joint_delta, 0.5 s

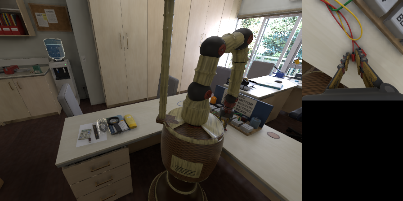R joints 40 8 60 100 2 12 139, 321 -244 24, 0 1 -100, -2 -100 -1, 21. Torso joints 253. Base. Camera -677 31 712, 83 30 -46, 35 -94 1

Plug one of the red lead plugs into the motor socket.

R500513502490501496519500 B500500500
